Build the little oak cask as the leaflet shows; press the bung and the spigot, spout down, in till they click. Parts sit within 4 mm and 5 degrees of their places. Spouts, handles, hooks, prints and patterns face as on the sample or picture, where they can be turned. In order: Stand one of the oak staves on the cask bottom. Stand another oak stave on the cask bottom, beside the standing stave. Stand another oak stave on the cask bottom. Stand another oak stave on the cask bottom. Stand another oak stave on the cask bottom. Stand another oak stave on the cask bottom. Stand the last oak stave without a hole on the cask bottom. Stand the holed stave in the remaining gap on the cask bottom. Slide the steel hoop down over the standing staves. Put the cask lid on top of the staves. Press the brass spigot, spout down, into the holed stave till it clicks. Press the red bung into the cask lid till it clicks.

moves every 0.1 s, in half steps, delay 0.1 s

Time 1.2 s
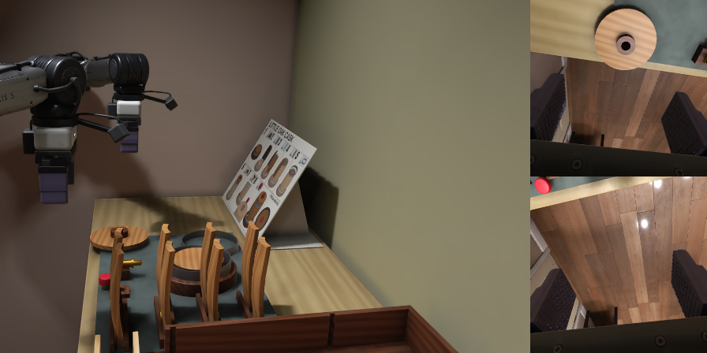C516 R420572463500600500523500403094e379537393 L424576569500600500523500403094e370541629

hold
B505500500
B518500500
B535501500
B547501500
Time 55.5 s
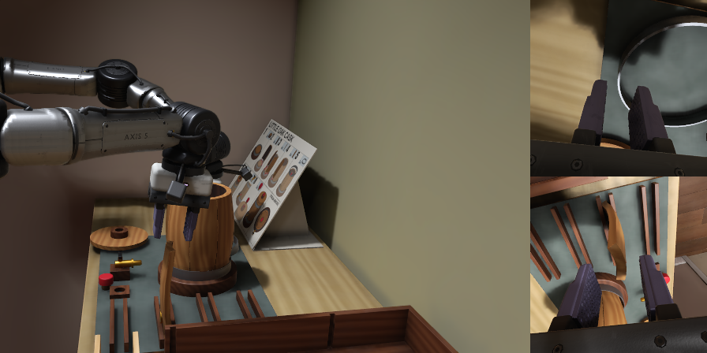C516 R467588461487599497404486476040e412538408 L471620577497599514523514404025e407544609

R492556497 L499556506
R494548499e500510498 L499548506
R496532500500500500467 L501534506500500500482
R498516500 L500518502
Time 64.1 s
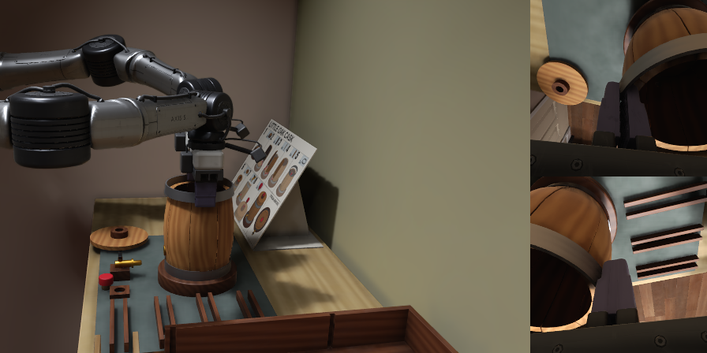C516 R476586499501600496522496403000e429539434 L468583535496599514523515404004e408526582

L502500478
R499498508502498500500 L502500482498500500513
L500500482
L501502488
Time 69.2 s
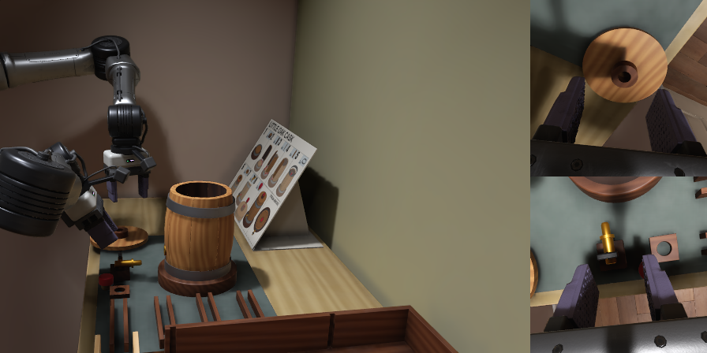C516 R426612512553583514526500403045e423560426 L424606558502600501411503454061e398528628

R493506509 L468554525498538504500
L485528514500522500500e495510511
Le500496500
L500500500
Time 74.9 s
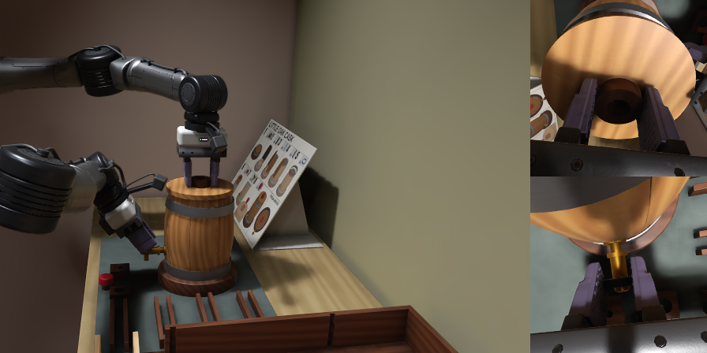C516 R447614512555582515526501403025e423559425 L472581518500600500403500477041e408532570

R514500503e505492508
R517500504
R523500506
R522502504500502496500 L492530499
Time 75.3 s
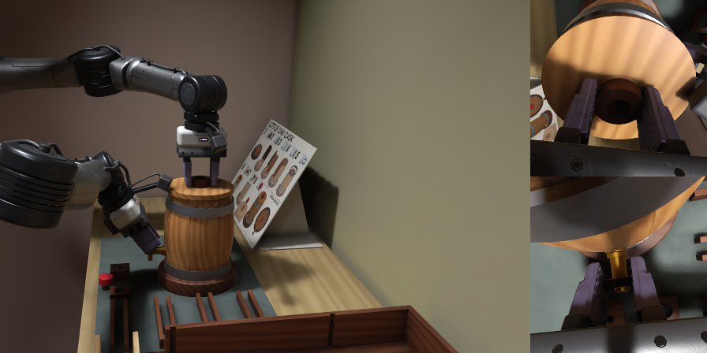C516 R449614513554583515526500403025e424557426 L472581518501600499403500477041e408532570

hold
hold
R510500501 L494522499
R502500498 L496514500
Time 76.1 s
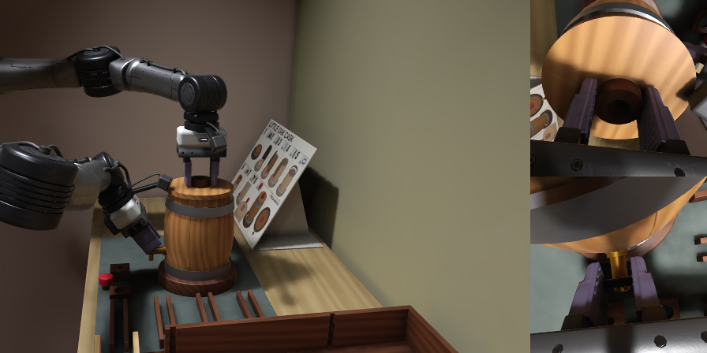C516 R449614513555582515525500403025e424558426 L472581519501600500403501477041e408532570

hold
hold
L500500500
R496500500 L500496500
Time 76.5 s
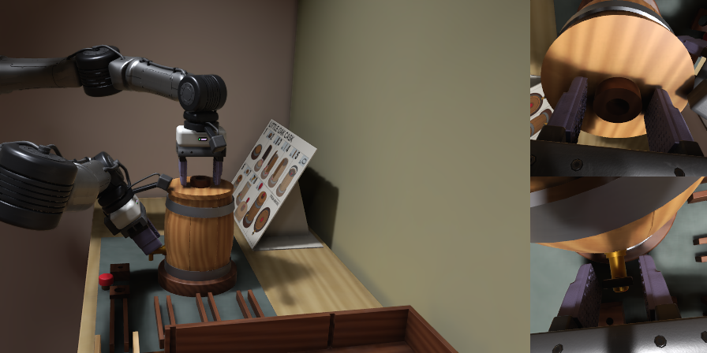C516 R449614513555582514525500403039e424558426 L472581519500600500403500477057e408532570

R480500496 L500478500
R461500490500504502500 L498456504
R452504483499518508500 L487442531e499452546
R456506478498538516500 L472444565e500444597
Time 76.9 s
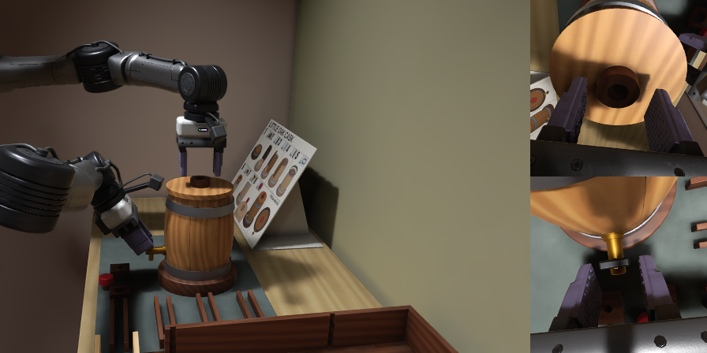C516 R444614511555583513523500403039e423559425 L471575519500600500403500477057e408529570

R460508480499562528500 L460460601e495448635
R464508478504582538500e511516525 L451482613e485462650
R465508475508592541500e503518512 L446492620e476468645
R468510477514594541500e491522495 L448494620e465476636
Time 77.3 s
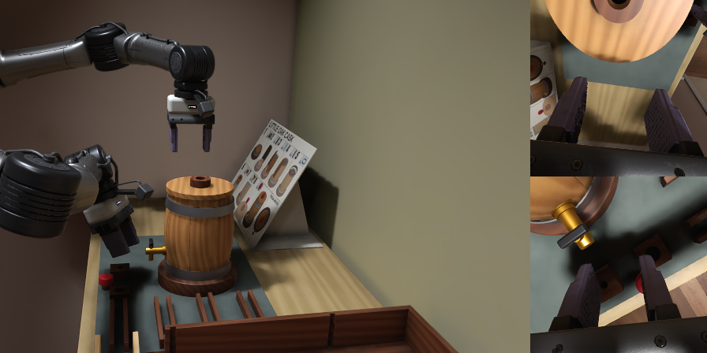C516 R435615506537593492476501403039e425562429 L463568539501600500403501477057e406519594

R468508481522592538500e482524478 L447494618e460484625
R470508483525590534500e474522464 L451496609e457490613
R475506486522572524500 L460496586e462492584
R483504492518552514500 L474498559e472496557
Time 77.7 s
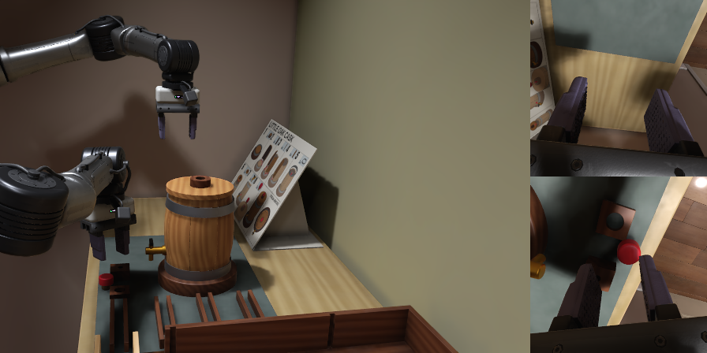C516 R429617503505600494422500438039e421566425 L453566562501600500403501477057e399515620

R492502497511528507500 L487500529e485498528
L495502511
hold
hold
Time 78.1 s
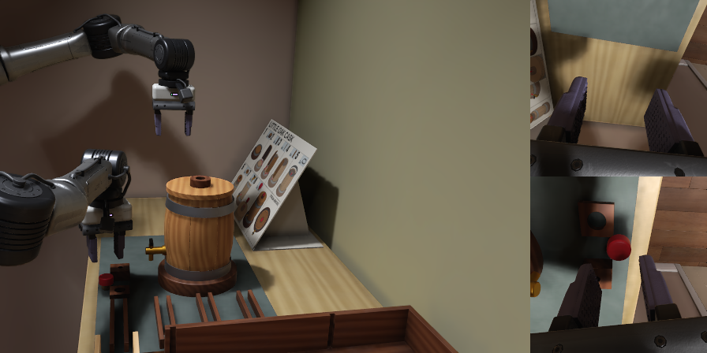C516 R427617502500600500412500453039e418568421 L450566568500600500403500477057e395514627

R500516500
R500534498 L500500500
R500550498
R500556500
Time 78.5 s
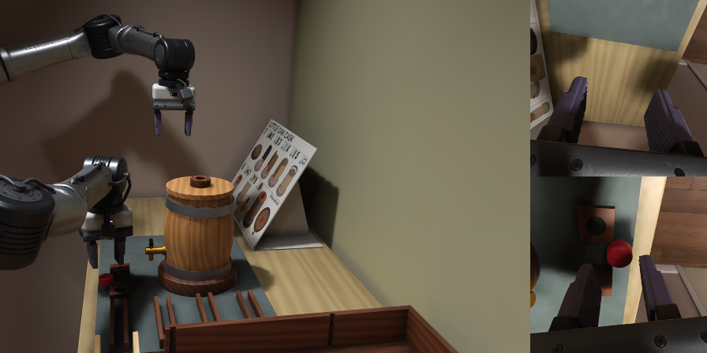C516 R427622502500600499412500453039e418569421 L450566568500600500403500477057e395514627

R500550500
R500534500502500500461
R500516500
hold
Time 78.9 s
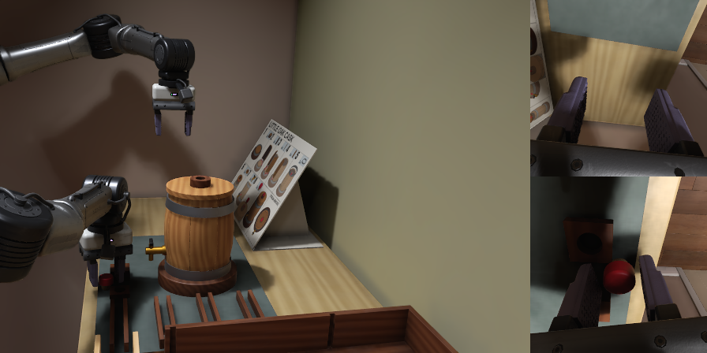C516 R427631502500600500412500452039e416574421 L450566568500600500403500477057e395514627

hold
hold
R500500500
R500496500
R500478500
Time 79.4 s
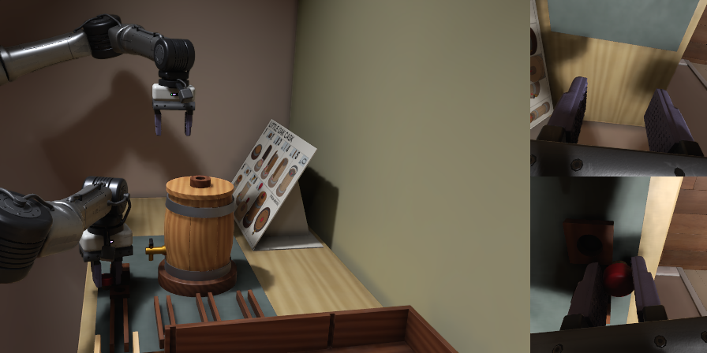C516 R427631502500600500412500452026e416574421 L450566568500600500403500477057e395514627

R500454500
R502422500e512460497
R500398500500492500500e516448496
R500382500498458500500e518440496
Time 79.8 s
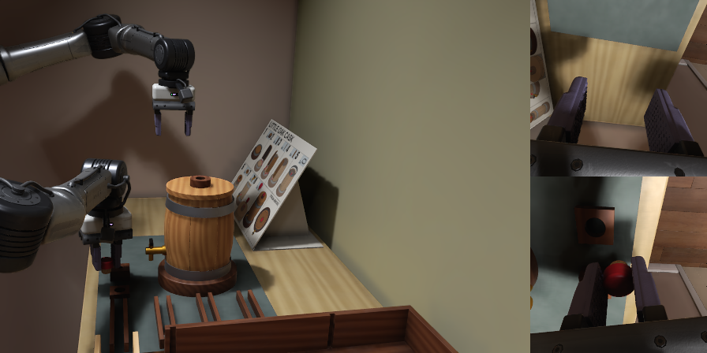C516 R427619502500600500412500452026e417570421 L450566568500600500403500477057e395514627

R500378500498422500500e518436500
R500376500500402500500e517430504
R502378500500398500500
R506384503498400500500
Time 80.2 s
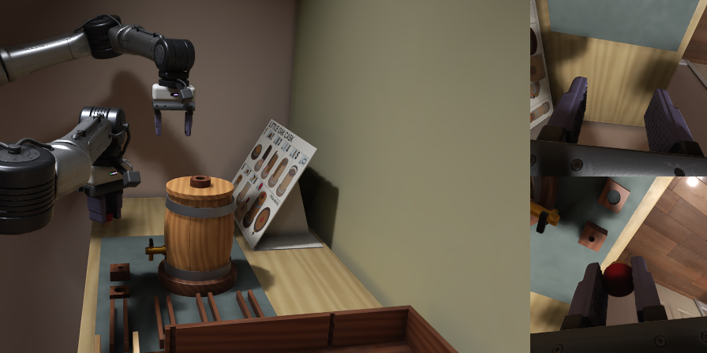C516 R427594502501600500451501413026e421557420 L450566568500600500403500477057e395514627

R515394507498402500500
R536408515498416502500
R559426522500436502500e517442530 Le500500502
R584450534500464500500e522450542
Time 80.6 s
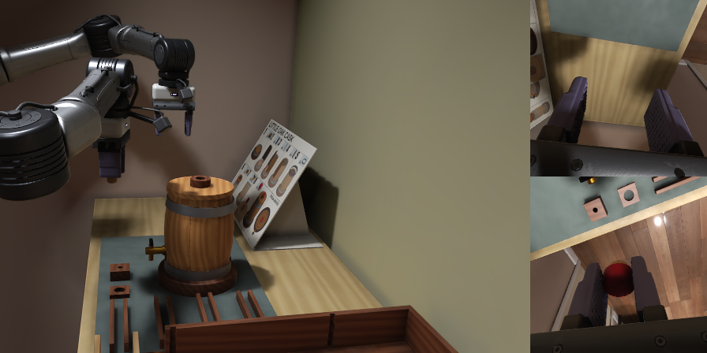C516 R432572504500600500513500401026e424546423 L450566568500600500403500477057e395514627

R602472540500486498500e525472550
R611490543e528492561
R613498543e527492566
R602504538e525500566
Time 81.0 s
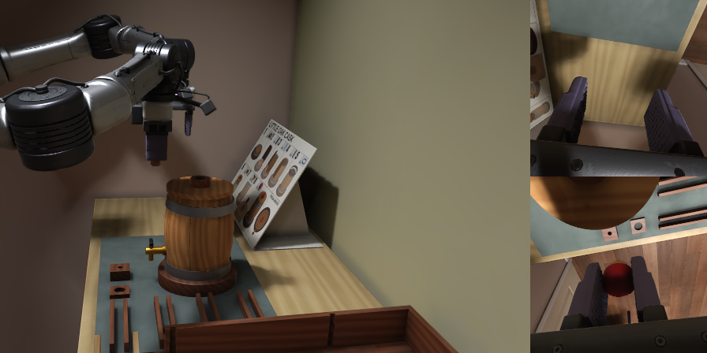C516 R453567512499600500523500403026e429538434 L450566568500600501403500477057e395514627

R586508532e520502558
R565514526
R548518517
R525514510
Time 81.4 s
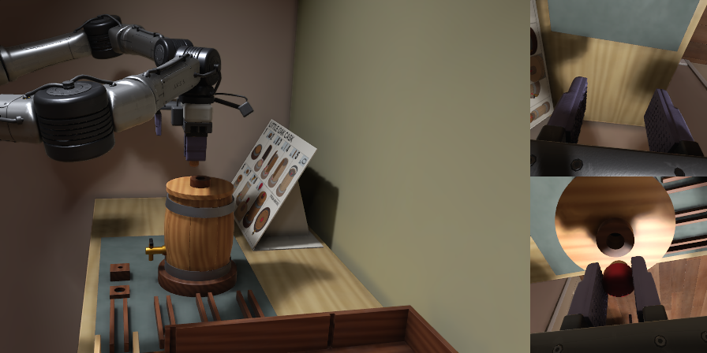C516 R470568518500600500523500403026e433538446 L450566568500600501403500477057e395514627

hold
hold
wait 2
R502514500
R502526500
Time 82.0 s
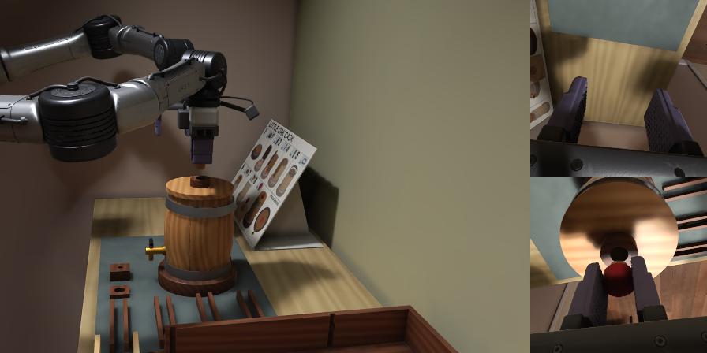C516 R472569519500600500523500403026e434539448 L450566568500600500403500477057e395514627

R500530500
R500524500
R500522500
R498522500
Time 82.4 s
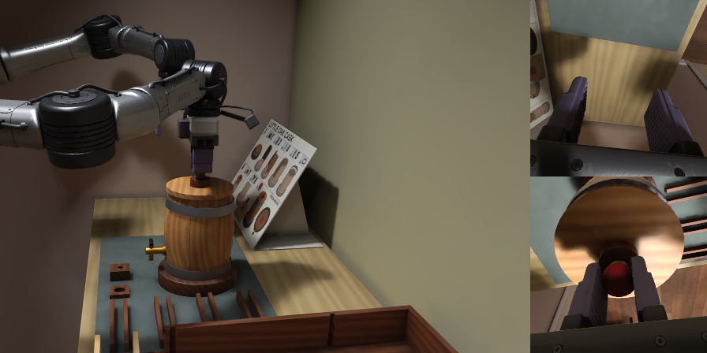C516 R472575519500600500523500403026e434542448 L450566568500600500403500477057e395514627

R496524498
R496528498
R496526498
hold
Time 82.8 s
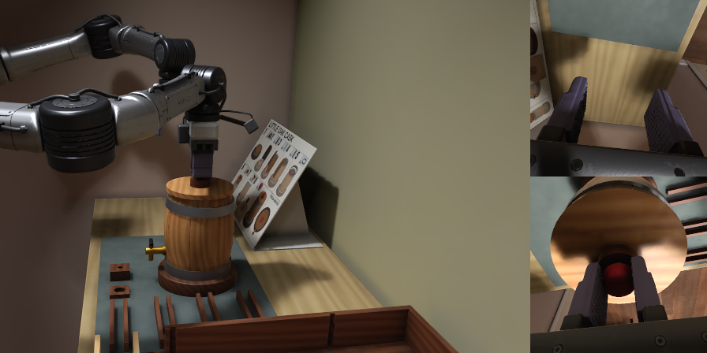C516 R472576519501600500523500403026e434543447 L450566568500600500403500477057e395514627

hold
R494530499
R494536499
R494542499
R492548499
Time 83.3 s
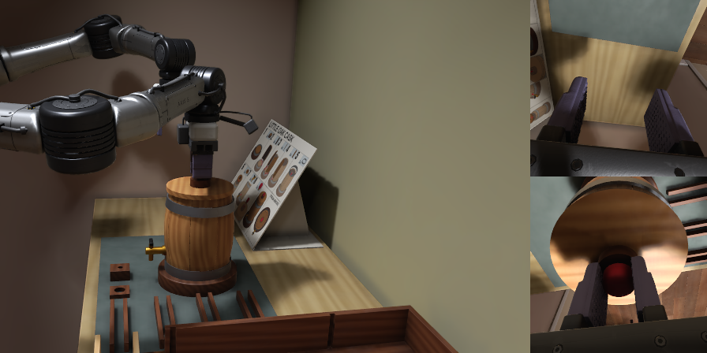C516 R472577519501600501523500403026e434543447 L450566568500600500403500477057e395515627

hold
hold
hold
R496520498
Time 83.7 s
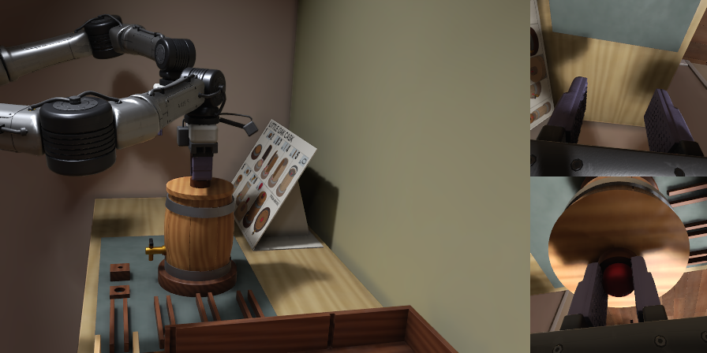C516 R472578519501600501523500403026e434544447 L451566568500600500403500477057e395515627

R500504500498500502513
R500498500
hold
hold
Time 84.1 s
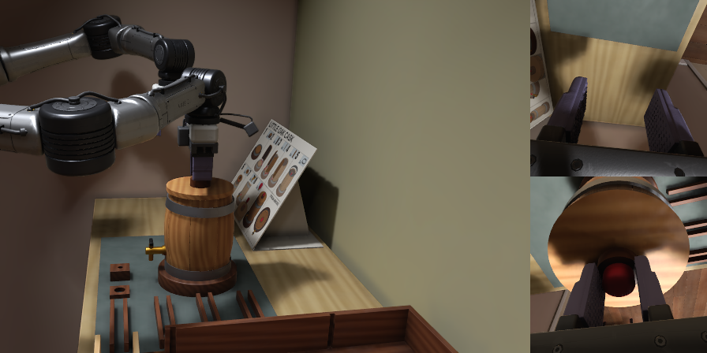C516 R472578519500600500523500403037e434544447 L450566568500600500403500477057e395515627

R500496502
R500478500e500482502 Le500498500
R498456496500500500521e500470500
R483442472
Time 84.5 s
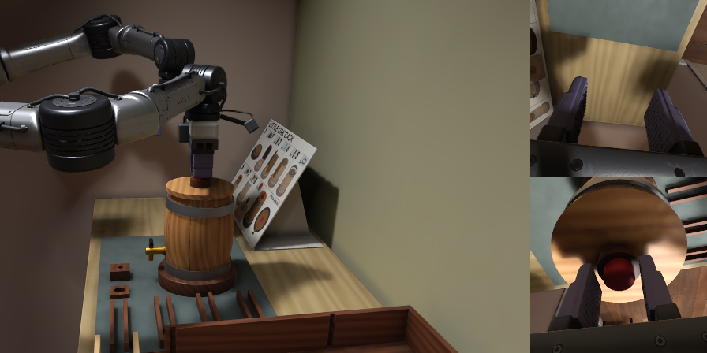C516 R472575519500600500523500403044e434542448 L450566568500600500403500477057e395514627

R464446443
R449464415
R440482400
R435492396500500502500
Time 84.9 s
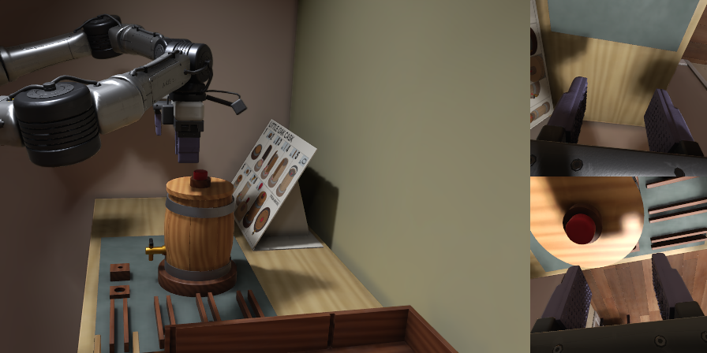C516 R464565506501600500523500403060e430538437 L450566568500600500403500477057e395514627

R438494402
R450496423
R464498445
R483500474
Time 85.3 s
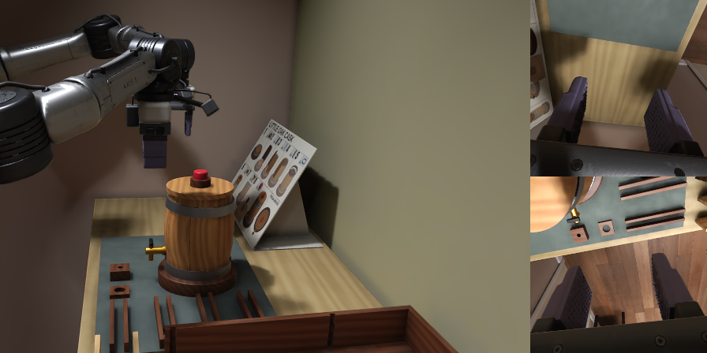C516 R453564488500600500523500403060e420539418 L450566568500600500403500477057e395514627

R495500490
hold
hold
R500502500
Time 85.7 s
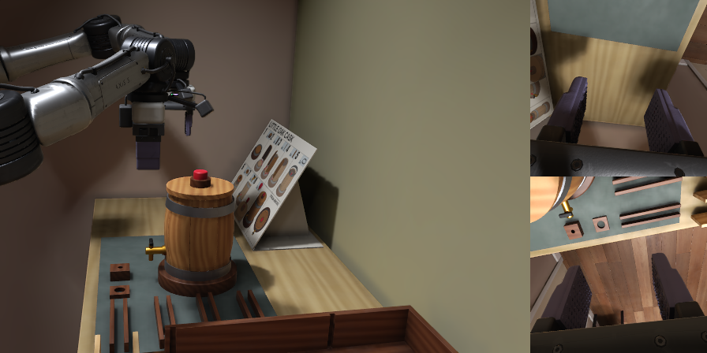C516 R451564486500600500523500403060e418539414 L450566568500600500403500477057e395514627

hold
hold
hold
hold
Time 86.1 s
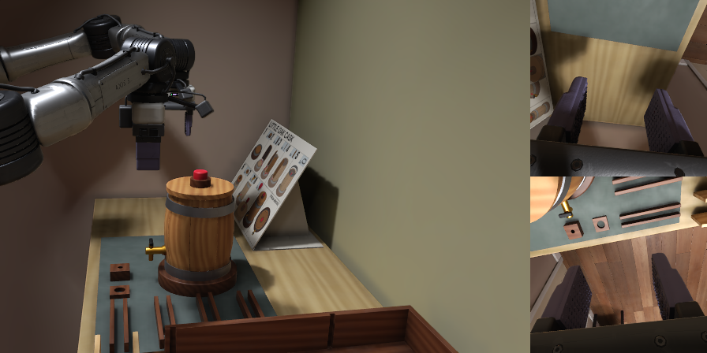C516 R451564486500600500523500403060e418539414 L450566568500600500403500477057e395514627

hold
hold
hold
hold
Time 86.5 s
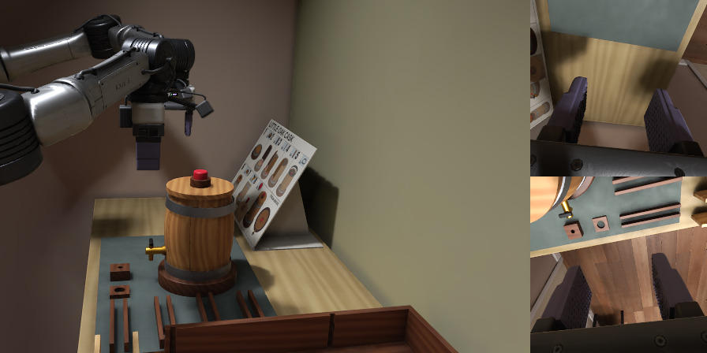C516 R451564486500600500523500403060e418539414 L450566568500600500403500477057e395514627

done
